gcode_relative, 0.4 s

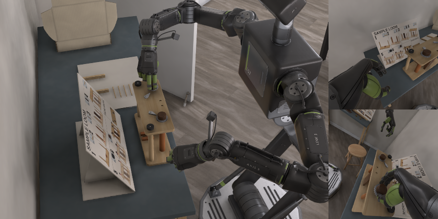R 431 -204 217, -1 1 -100, 34 94 0, 26, tips 15 27 124, 24 68 125, 6 68 125, -10 42 56, -22 42 51. L 436 214 228, -13 -44 -89, -97 23 3, 36, tips 15 -21 124, 24 -73 126, 6 -72 125, -10 -40 66, -21 -39 59. Base. Camera 779 1195 1410, -20 -71 -68, -96 28 0

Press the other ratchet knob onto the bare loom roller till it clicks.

T1 G91 G1 X0.1 Y-0.4 Z-9.2 A0.0 B0.0 C0.0 S10.9
